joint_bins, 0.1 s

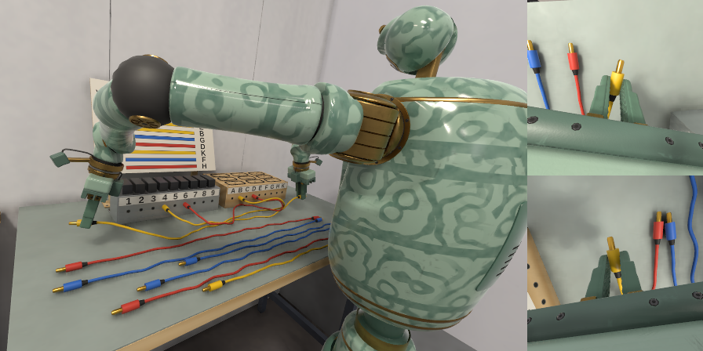R joints 90 32 -100 98 -140 112 -57, 469 -189 82, 0 -26 -96, -100 2 -1, 15. L joints 102 63 -119 76 105 -79 112, 506 544 81, 8 25 -97, 96 -29 0, 15. Torso joints 363. Base. Camera -158 632 378, 71 -67 -23, -65 -74 15

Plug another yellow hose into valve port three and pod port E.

131 127 126 129 129 125 116 0 129 129 130 133 127 127 121 0 128 128 128 128
